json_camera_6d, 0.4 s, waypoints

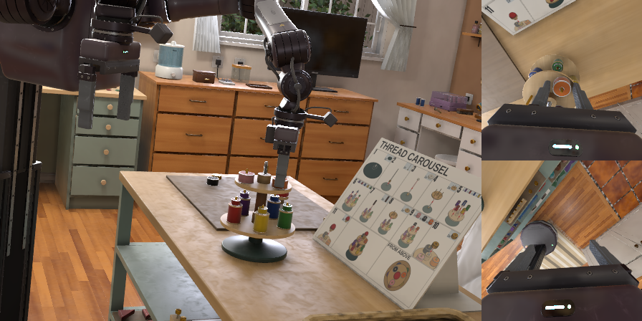R -216 -71 1119, -13 97 22, -33 17 -93, 110. L 87 40 1526, -13 97 22, -13 21 -97, 45. Base. Camera 542, 13 -97 -22
{"right": {"position": [-0.216, -0.071, 1.119], "rotation": [0.936, 0.194, -0.295, -0.328, 0.166, -0.930], "gripper": 0.110}, "left": {"position": [0.087, 0.040, 1.526], "rotation": [0.983, 0.153, -0.099, -0.130, 0.207, -0.970], "gripper": 0.045}, "base": [0.000, 0.000, 0.000]}

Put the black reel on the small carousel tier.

{"right": {"position": [-0.217, -0.071, 1.119], "rotation": [0.936, 0.190, -0.297, -0.329, 0.168, -0.929], "gripper": 0.110}, "left": {"position": [0.112, 0.004, 1.545], "rotation": [0.984, 0.153, -0.094, -0.125, 0.211, -0.970], "gripper": 0.052}, "base": [0.000, 0.000, 0.000]}
